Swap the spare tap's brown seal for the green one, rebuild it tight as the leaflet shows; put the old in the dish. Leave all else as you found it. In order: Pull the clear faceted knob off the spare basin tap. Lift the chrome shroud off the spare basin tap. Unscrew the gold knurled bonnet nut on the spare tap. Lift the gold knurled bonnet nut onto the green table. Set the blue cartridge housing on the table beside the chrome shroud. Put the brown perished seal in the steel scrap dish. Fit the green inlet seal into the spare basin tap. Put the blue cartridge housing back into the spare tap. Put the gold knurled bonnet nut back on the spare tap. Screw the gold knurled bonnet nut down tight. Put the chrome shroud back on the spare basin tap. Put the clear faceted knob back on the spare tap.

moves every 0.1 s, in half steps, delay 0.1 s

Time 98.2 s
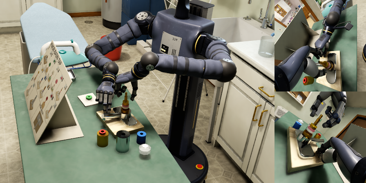C531 R480727583495585448494448415000t516548621i524552626m506551625r490541563l479540557e451710702 L500706575500600500588500453046t515484624i523422626m507423625r490460566l478460559e597664570

L498558496
L497534494
hold
hold
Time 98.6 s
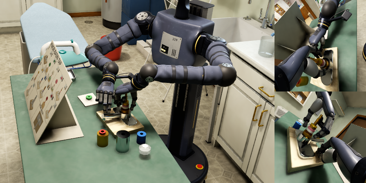C531 R480727583495585448494448415000t516548621i524552626m506551625r490541563l479540557e451710701 L500713575500600500588500453046t515484624i523422626m507423625r490460566l479461560e597668569

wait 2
Lt500496500i500505500m500504500
Lt500495500i500506500m500505500
Lt500495500i500506499
Lt500496500i500506499m500505500
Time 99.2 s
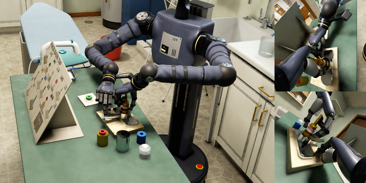C531 R480727583495585448494448415000t516548621i524552626m506551625r490541563l479540557e451710701 L500713575500600500588500453037t515479624i523428626m507427625r490460566l479461560e597667569

Lt500496500i500506500m500505500
Lt500496500i500504500
Lt500496500i500504500m500505500
Lt500496500i500505500m500505500
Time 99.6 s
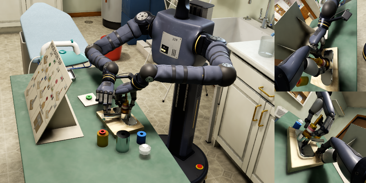C531 R480727583495585448494448415000t516548621i524552626m506551625r490541563l479540557e451710701 L500713575500600500588500453028t515476624i523433625m507432625r490460566l479461560e597667569

Lt500495500
Lt500501500i500499500m500505500
Lt500496499i500501499m500501499l500500499
Lt501491498i500504499m500503499r500499498l500500498
Lt501488497i499505499m499503498r500500497l500500497
Lt501491498i499504499r500500497l501500497
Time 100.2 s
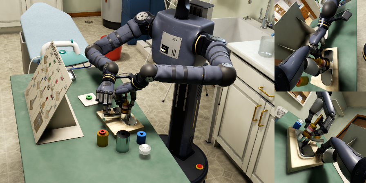C531 R480727583495585448494448415000t516548621i524552626m506551625r490541563l479540557e451710701 L500713575500600500588500453023t515474624i524435625m507435625r490460565l479461559e597667569

Lt500491498i499504499m500504498r500500497
L497498497i500505499r500500497l501499497
L497492497r500500497
L497482494m500505499r500500497l500500498
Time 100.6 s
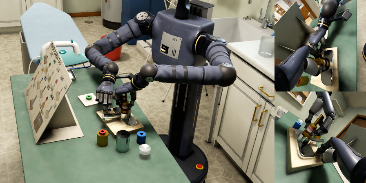C531 R480727583495585448494448415000t516548621i524552626m506551625r490541563l479540557e451710701 L500713575500600500588500453023t515473624i524435625m506435625r490460562l479461556e598667569

L497476494t501491498r500499497l500500498
L497474497l500500498
L497478497t501489498m499506498r500499498l500499498
L497488494t501488497i499506498
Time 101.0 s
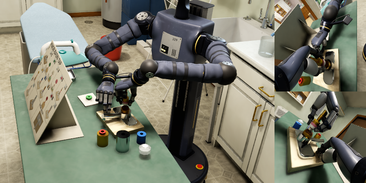C531 R480727583495585448494448415000t516548621i524552626m506551625r490541563l479540557e451710701 L500708575500600500588500453023t515473624i524436626m507435626r491459558l479460553e597665570

L497498494r499499499l500499499
Lr499499499l500499499
hold
R497532497t500499501i498495498m499494499 L500502494
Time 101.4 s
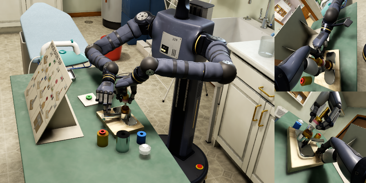C531 R480727583495585448494448415000t516548621i524552626m506551625r490541563l479540557e451710701 L500706575500600500588500453022t515473624i524436625m506436626r490458557l478459551e597665570

R497524497t500492503i500502500m500502501r500500501 L507502484r500498499l500499500
R497512497t499479504i501515501m500516502r500500502l500500502 L519500471
R497500497t499469503i500522500m500521501 L531498455e523496499
R499484499t499466503i499520499m500523500r500500502 L541492445
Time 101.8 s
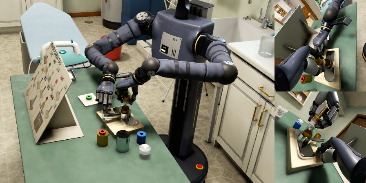C531 R480727583495586449493449414000t516548621i525556626m506554625r490541564l479540558e450710701 L502706572500600500588500453022t515473624i524436625m506435626r490457556l478458551e599665570

R499476501t499465502i499513499m500515499l500499501 L549490442
R500474503t499470500m500508499r500499501 L553490440
R503474500501500499500t499478499 L553490437
R507472498504500498500t499487499 L552490436e523498502
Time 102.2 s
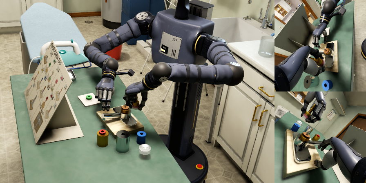C531 R480721583496587450493450414053t515509624i524576626m506577625r491540566l479539560e449706699 L513703557500600500588500453022t515473624i524436625m506435626r490457556l478458551e607666570

R511470497506500500500t500506501 L549492442e517492502
R514470494508502500500t500512501 L544492448
R520470491516502498500t501513501e501456460 L534494461
R529468486524502498500 L523494472
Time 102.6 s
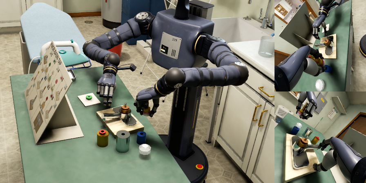C531 R482716582496589454492454412053t515509624i524577626m506578625r490540566l479539560e449702696 L523702546500600500588500453022t515473624i524436625m506436626r490457556l478458551e610665570

R535468483530502498500 L514498485
R540468480532502497500t500501500 L504500496
R539470482531504496500
R536474485530504498500
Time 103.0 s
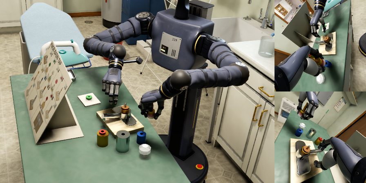C531 R490708578498597476489476403046t515516624i524577626m506578625r490540566l479539560e454687679 L526701542500600500588500453022t515473624i524436625m506436626r490457556l478458551e610665570

R532478486527502498500
R529484486524502498500
R524496489517502499500
R517508494508500500500
